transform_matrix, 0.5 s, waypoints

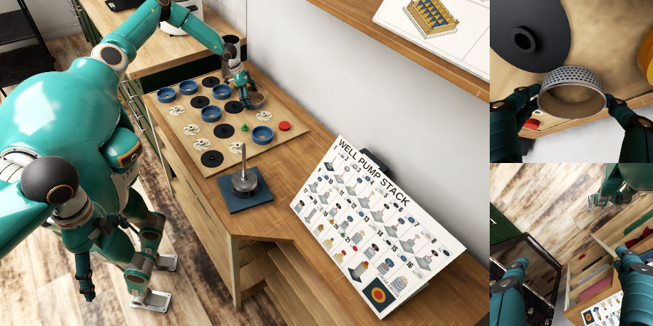R 254 -360 1135, 0 -1 -100, 0 100 -1, 126, tips 0 -75 146, 12 74 147, -12 74 147. L 469 548 835, 44 -8 -89, 19 98 0, 90, tips 0 55 146, 12 -52 147, -12 -52 146. Base. Camera 558 -613 1730, -7 66 -75, 99 10 -1
right matrix: -1.000 0.003 0.001 0.254 0.003 1.000 -0.006 -0.360 -0.001 -0.006 -1.000 1.135; gripper: 0.126; thumb: 0.000 -0.075 0.146; index: 0.012 0.074 0.147; middle: -0.012 0.074 0.147
left matrix: -0.879 0.187 0.440 0.469 0.168 0.982 -0.081 0.548 -0.447 0.003 -0.895 0.835; gripper: 0.090; thumb: 0.000 0.055 0.146; index: 0.012 -0.052 0.147; middle: -0.012 -0.052 0.146
base: 0.000 0.000 0.000

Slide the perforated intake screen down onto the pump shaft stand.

left matrix: -0.879 0.187 0.439 0.469 0.168 0.982 -0.081 0.548 -0.447 0.003 -0.895 0.843; gripper: 0.073; thumb: 0.000 0.044 0.146; index: 0.012 -0.043 0.147; middle: -0.012 -0.039 0.147
